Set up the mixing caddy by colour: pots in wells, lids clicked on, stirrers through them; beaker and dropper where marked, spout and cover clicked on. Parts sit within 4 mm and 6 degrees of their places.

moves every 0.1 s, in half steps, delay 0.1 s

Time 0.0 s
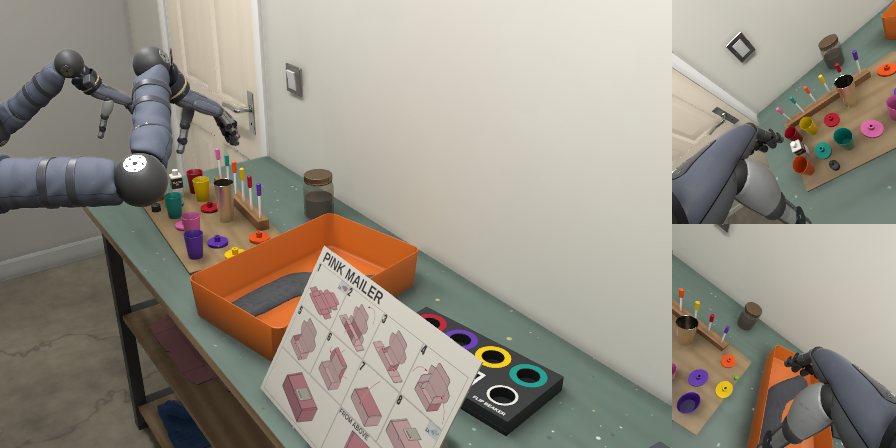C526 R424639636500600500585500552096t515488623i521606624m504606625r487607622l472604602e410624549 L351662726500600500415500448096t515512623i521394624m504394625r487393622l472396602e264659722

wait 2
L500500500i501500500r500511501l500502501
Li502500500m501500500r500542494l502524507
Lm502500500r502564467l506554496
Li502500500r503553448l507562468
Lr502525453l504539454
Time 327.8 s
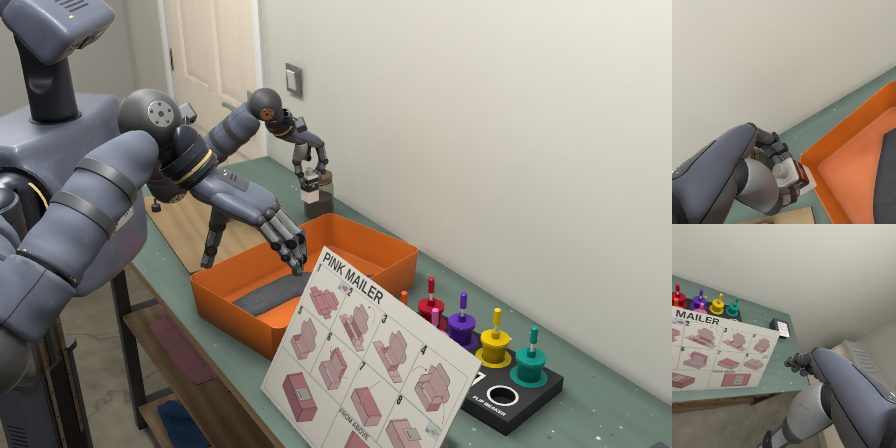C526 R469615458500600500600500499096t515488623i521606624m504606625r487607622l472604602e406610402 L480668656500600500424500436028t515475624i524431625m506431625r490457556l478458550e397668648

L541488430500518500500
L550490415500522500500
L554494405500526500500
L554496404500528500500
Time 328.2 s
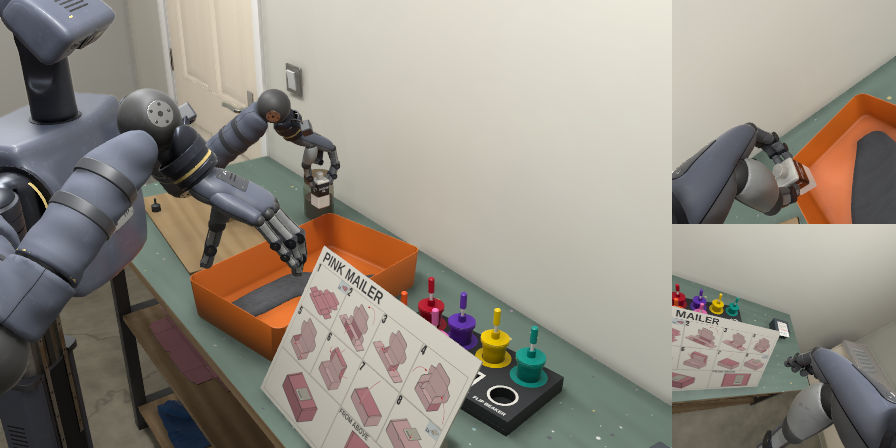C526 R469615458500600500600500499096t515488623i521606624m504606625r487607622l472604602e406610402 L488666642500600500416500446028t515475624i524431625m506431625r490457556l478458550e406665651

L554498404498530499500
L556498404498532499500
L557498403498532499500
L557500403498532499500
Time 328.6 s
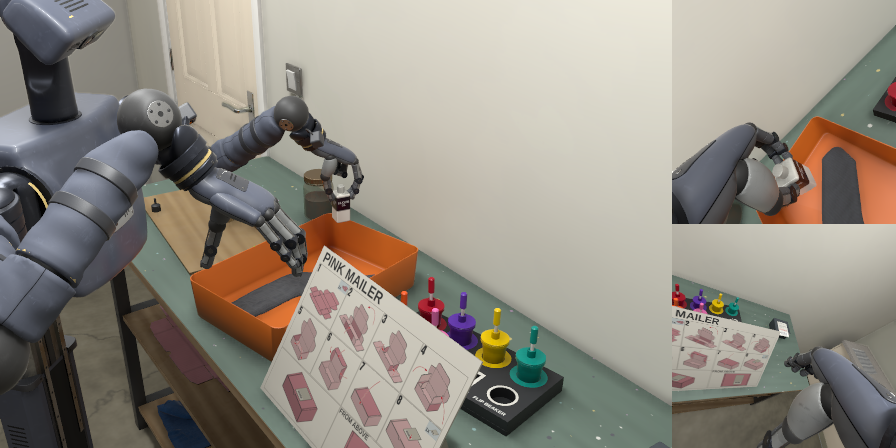C526 R469615458500600500600500499096t515488623i521606624m504606625r487607622l472604602e406610402 L500666621499600501406500466028t515475624i524431625m506431625r490457556l478458550e421658653

L557500403498532499500
L555498402498534499500
L555498402497536497500
L558498401497536497500
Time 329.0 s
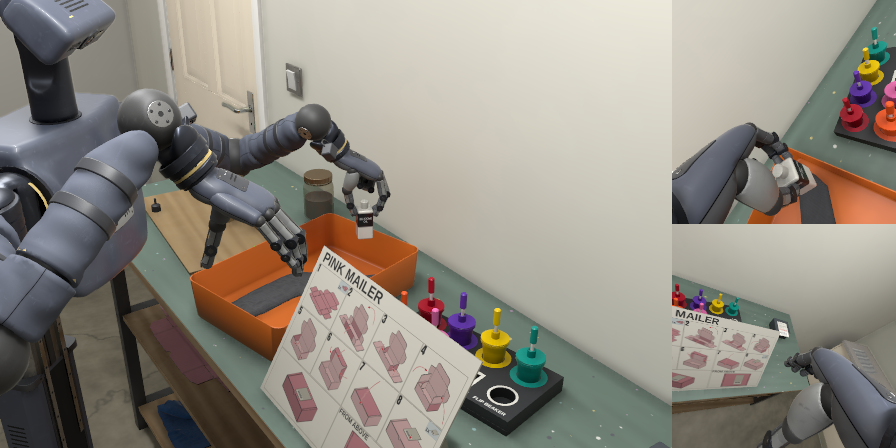C526 R469615458500600500600500499096t515488623i521606624m504606625r487607622l472604602e406610402 L512666600499600501401499489028t515475624i524431625m506431625r490457556l478458550e439654649

L558498401498534499500
L556498400498534499500
L556498400498534499500
L556498400498536499500
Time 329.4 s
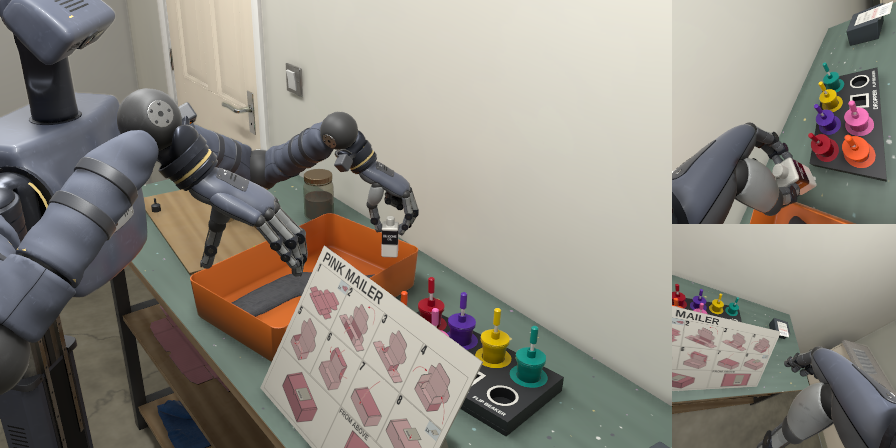C526 R469615458500600500600500499096t515488623i521606624m504606625r487607622l472604602e406610402 L525666579499600501401499515028t515475624i524431625m506431625r490457556l478458550e454657635

L556498400498534499500
L556500400499534497500
L556500400499534497500
L556498400498532499500
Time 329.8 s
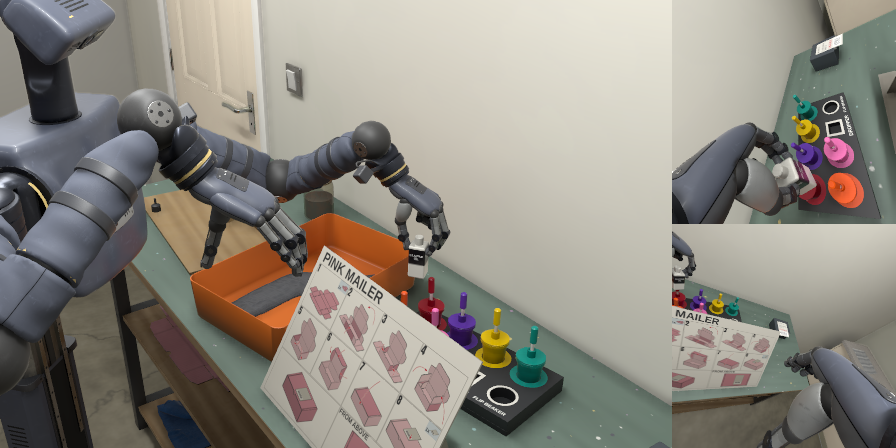C526 R469615458500600500600500499096t515488623i521606624m504606625r487607622l472604602e406610402 L537666558499600501408499540028t515475624i524431625m506431625r490457556l478458550e467656619

L556498400498530499500
L555506402499530497500
L550528408499528497500
L542554422498528499500
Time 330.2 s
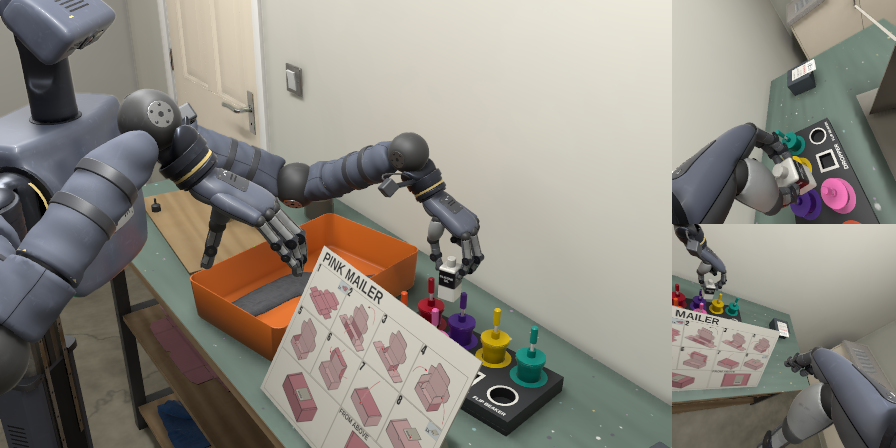C526 R469615458500600500600500499096t515488623i521606624m504606625r487607622l472604602e406610402 L549666537499600501420499560028t515475624i524431625m506431625r490457556l478458550e476650600

L528582451498524499500
L513598475496518498500
L504596491
L501580498499502497500
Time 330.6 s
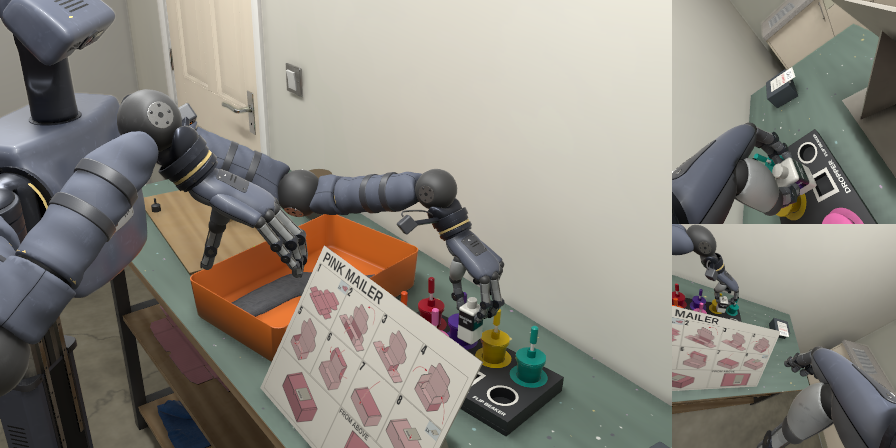C526 R469615458500600500600500499096t515488623i521606624m504606625r487607622l472604602e406610402 L556682526499600501431499573028t515475624i524431625m506431625r490457556l478458550e477651589

L498560499
L498542499
L499520497
hold
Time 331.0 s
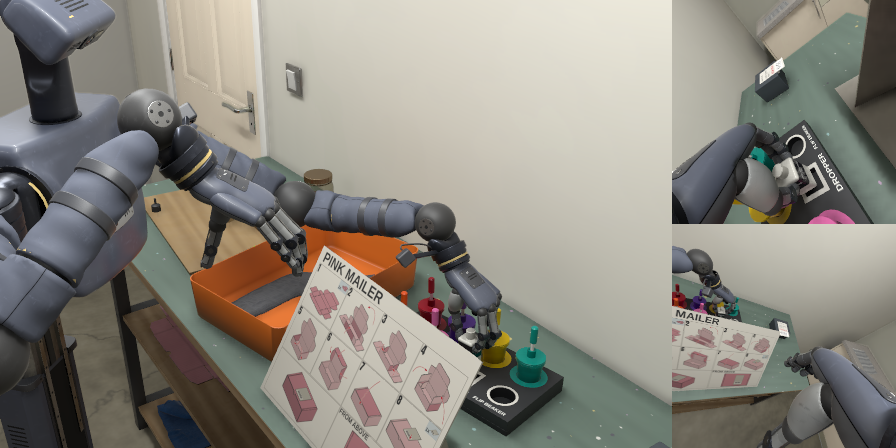C526 R469615458500600500600500499096t515488623i521606624m504606625r487607622l472604602e406610402 L556696526500600500432500573028t515475624i524431625m506431625r490457556l478458550e475655587

hold
hold
L499504508486502503500
L498508514474502504500
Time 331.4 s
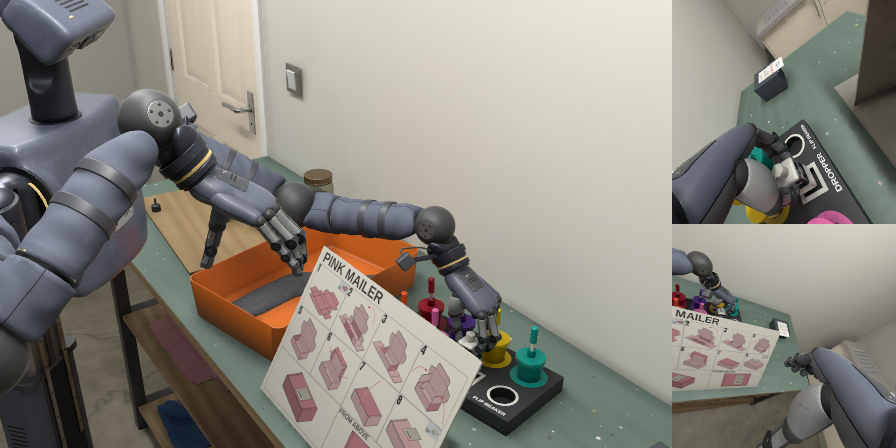C526 R469615458500600500600500499096t515488623i521606624m504606625r487607622l472604602e406610402 L556697525500600499432501573028t515475624i524431625m506431625r490457556l478458550e474656587

L499508513481502503500
L498506504
L500506500
L500504500
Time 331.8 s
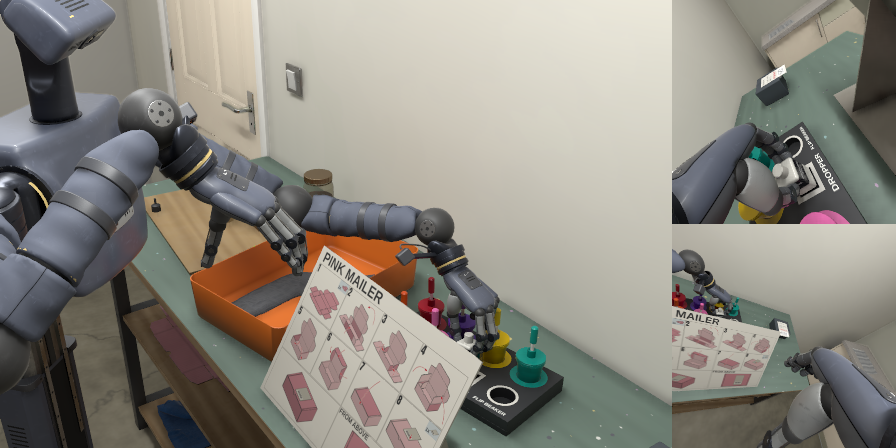C526 R469615459500600500600500499096t515488623i521606624m504606625r487607622l472604602e406610402 L555699527498599488433508574028t515475624i524431625m506431625r490457556l478458550e473658590

L500502504
L500502511
L499504506504500500500
L499508497512500498500
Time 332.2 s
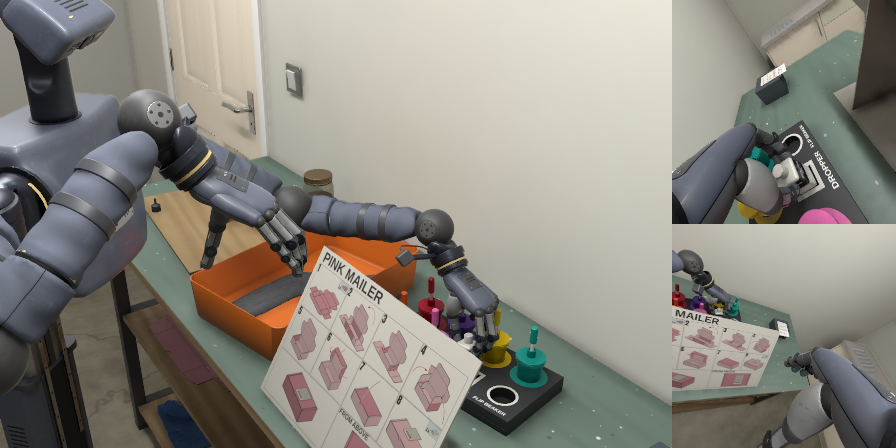C526 R469615458500600500600500499096t515488623i521606624m504606625r487607622l472604602e406610402 L556700528498599488433508574028t515475624i524431625m506431625r490457556l478458550e472659591

L498512488515500500500
L498514484515498500500
L498518488512500498500
L498518495507500499500
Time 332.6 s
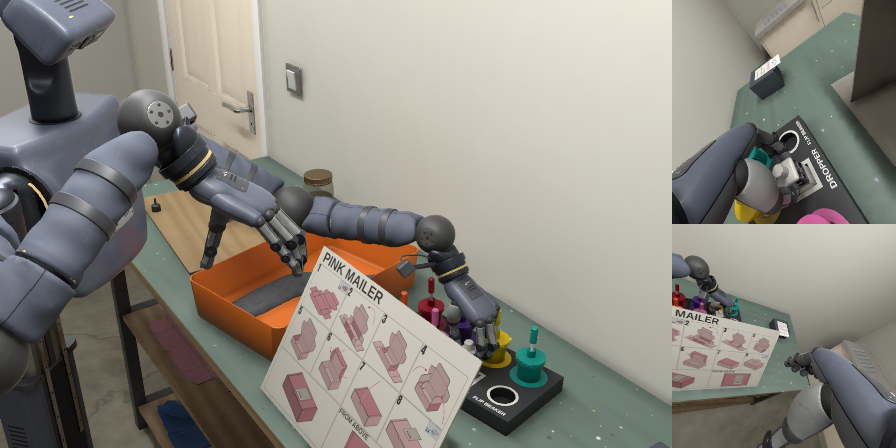C526 R469615458500600500600500499096t515488623i521606624m504606625r487607622l472604602e406610402 L555703526499600498433500574028t515475624i524431625m506431625r490457556l478458550e473657587

L500510500
hold
hold
hold
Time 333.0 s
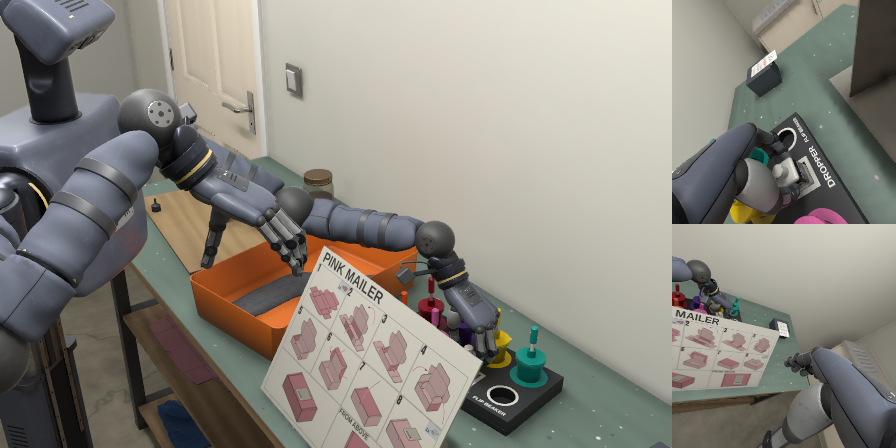C526 R469615458500600500600500499096t515488623i521606624m504606625r487607622l472604602e406610402 L555705526499600500432499574028t515475624i524431625m506431625r490457556l478458550e473657586

Lt500493498i500503499m500503499
L500498500t500499500i500501500m500501500
Lt500502500i500498500m500498500
Lt500503500i500497500m500497500
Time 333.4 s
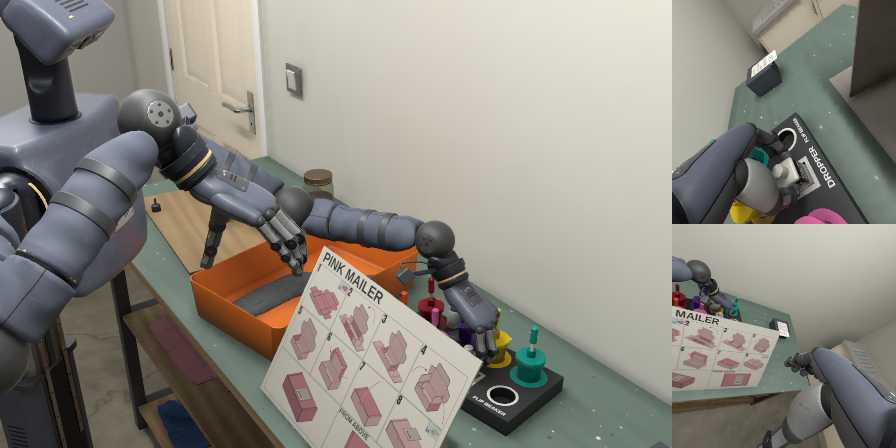C526 R469615458500600500600500499096t515488623i521606624m504606625r487607622l472604602e406610402 L555705526499600500432499574030t515476625i524431625m506431625r490457556l478458550e473657586

L498498499t500503500i500496500m500496500
Lt500504500i500496500m500496500
Lm500498500r500501502l500501502
L500496500m500499500r500501503l500501503
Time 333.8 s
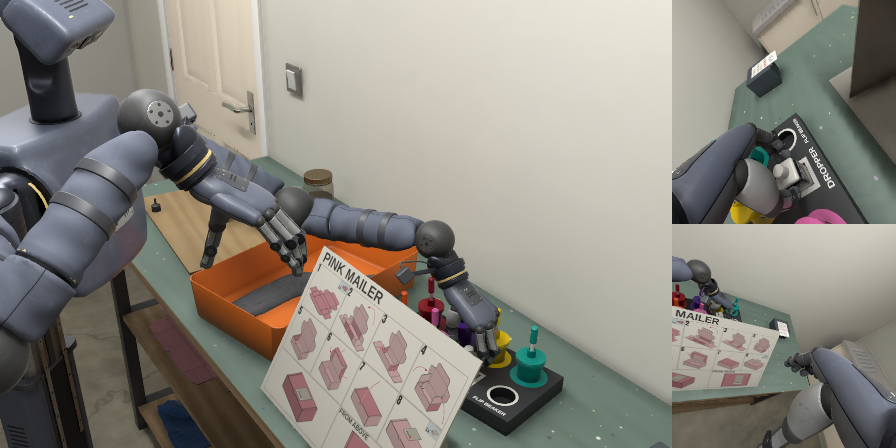C526 R469615458500600500600500499096t515488623i521606624m504606625r487607622l472604602e406610402 L555704526499600500433499574038t515480625i524426625m506426625r490457556l478458551e473657586

L500476500r500502507l501502506
L500448500r500500505l501501504
L499420502r500501503
L498404506500496500500r500500502l500500502
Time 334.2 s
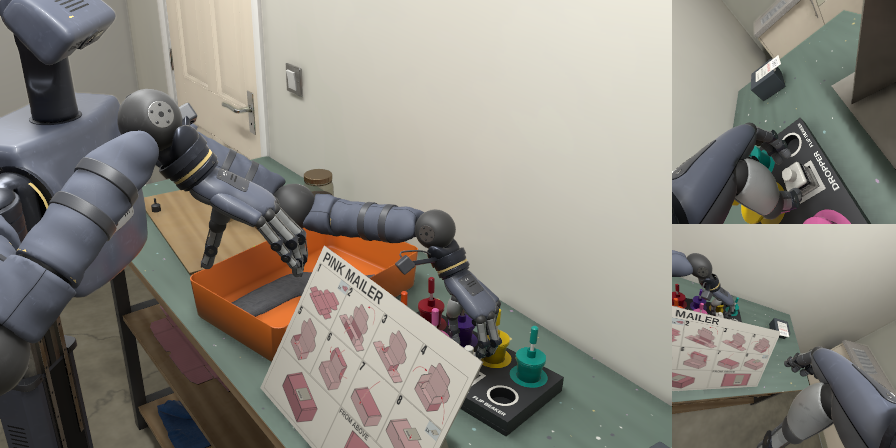C526 R469615458500600500600500499096t515488623i521606624m504606625r487607622l472604602e406610402 L555697525499600500433499574040t515481625i524425625m506426625r490459562l479460556e474656587

L486408527500488500500r500500502
L473422554499478502500t500504500i500496500m500496500r500500502
L462450579499472502500t500511500i500489500m500488500r500500502l500500502
L454474591500470500500e470520590
